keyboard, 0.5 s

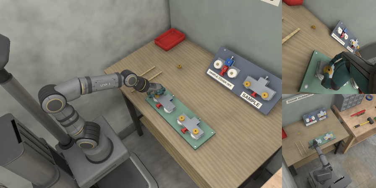R -68 851 665, 1 100 1, 98 -1 20, 11, tips 13 23 91, 15 56 92, 5 38 53. Base. Camera 891, -13 77 62, 99 17 0

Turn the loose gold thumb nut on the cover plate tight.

> z5 thumb -1 -3 0 index -1 3 0 middle 0 -1 3
